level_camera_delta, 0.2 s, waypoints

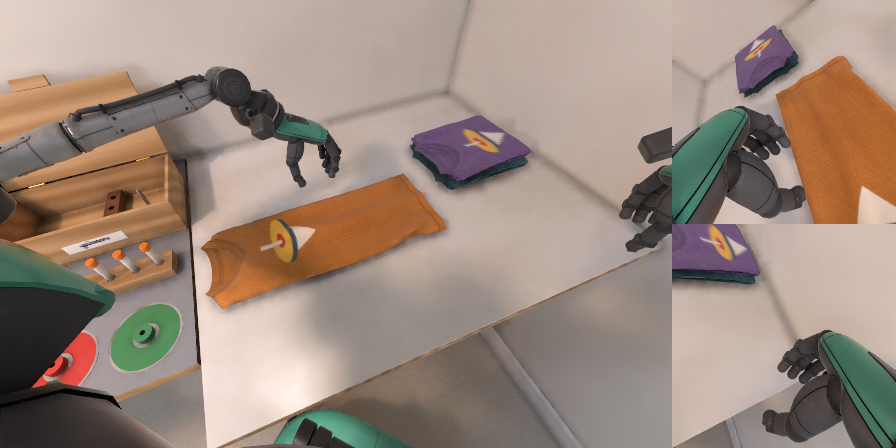R 407 341 259, 0 100 0, 48 0 88, 46, tips 15 16 124, 21 77 125, 4 77 125, -12 78 121, -28 80 109. L -60 376 442, 4 100 -6, -90 1 -43, 46, tips 15 -16 125, 21 -77 125, 4 -77 125, -12 -78 121, -27 -80 110. Base. Head 24 43. Camera 481, -4 77 64, 100 5 0

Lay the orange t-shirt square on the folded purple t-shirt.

R500500500500500500501t500500500i500501500m500501500r500500500l500499500 L487522496499507499501t500500500i500500500m500499500r500500500l500500500 B500500500 E500500
